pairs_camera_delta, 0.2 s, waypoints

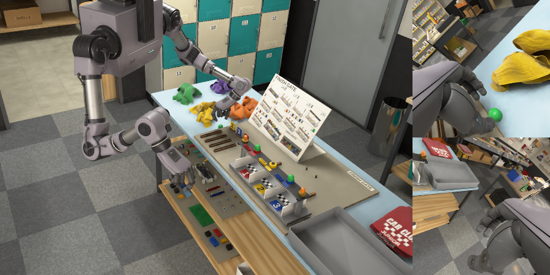R -87 149 1329, -5 82 57, 86 32 -40, 43, tips 15 18 124, 23 76 125, 5 76 125, -11 40 65, -27 38 59. L 79 -106 2169, -5 83 56, 97 -10 24, 40, tips 15 -19 124, 23 -74 126, 5 -75 126, -11 -40 66, -27 -38 60. Base. Camera 1203, 4 -82 -57

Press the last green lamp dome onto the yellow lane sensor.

R: position x=+0 y=+0 z=+0 rotation rx=+0.1 ry=+0.0 rz=+0.0 grip=-1 thumb thumb_x=+0 thumb_y=+0 thumb_z=+0 index index_x=+0 index_y=+1 index_z=+0 middle middle_x=+0 middle_y=+0 middle_z=+0 ring ring_x=+0 ring_y=+0 ring_z=+0 little little_x=+0 little_y=+0 little_z=+0 | L: position x=+0 y=+13 z=+6 rotation rx=+0.5 ry=+0.1 rz=-0.4 grip=+1 thumb thumb_x=+0 thumb_y=+0 thumb_z=+0 index index_x=+0 index_y=+1 index_z=+0 middle middle_x=+0 middle_y=+1 middle_z=+0 ring ring_x=+0 ring_y=+0 ring_z=+0 little little_x=+0 little_y=+0 little_z=+0 | base forward=+0 left=+0 turn_left=+0.0
